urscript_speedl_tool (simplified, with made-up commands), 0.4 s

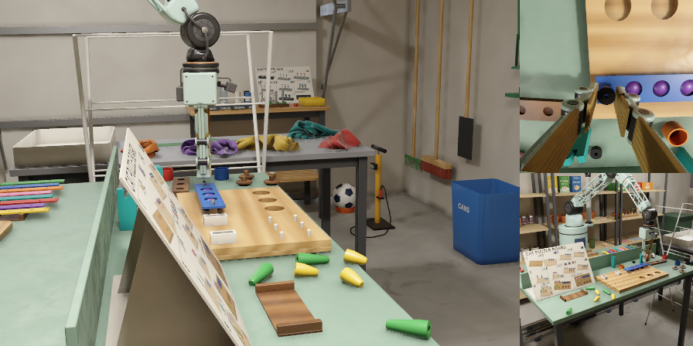R -148 300 1528, -1 100 0, 2 0 -100, 29. Base. Camera 396, 0 20 98, 100 2 0

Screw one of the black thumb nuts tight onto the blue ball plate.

speedl(in_tool([0.000, -0.001, 0.006, 0.00, 0.00, 0.00]), a=5)
rq_move(255)
set_base([0.000, 0.000, 0.000])
